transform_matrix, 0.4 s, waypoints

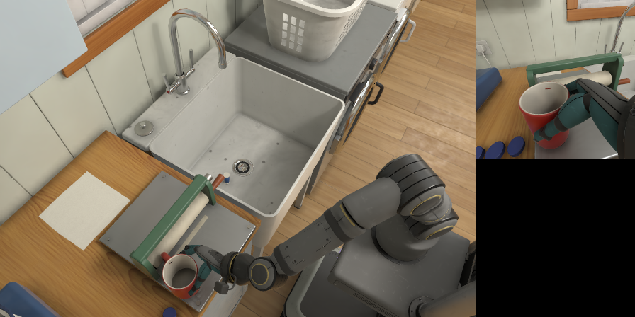R 467 405 62, 40 65 -64, 85 -53 0, 70, tips 12 -4 105, 18 80 107, 3 78 107. Camera 243 532 875, 30 -47 -83, -84 -54 0
matrix: 0.341 0.849 0.402 0.467 0.546 -0.528 0.651 0.405 0.765 -0.002 -0.644 0.062; gripper: 0.070; thumb: 0.012 -0.004 0.105; index: 0.018 0.080 0.107; middle: 0.003 0.078 0.107

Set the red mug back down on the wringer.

matrix: 0.342 0.849 0.403 0.469 0.546 -0.529 0.650 0.405 0.765 -0.002 -0.644 0.062; gripper: 0.080; thumb: 0.012 -0.012 0.102; index: 0.017 0.089 0.104; middle: 0.003 0.087 0.106
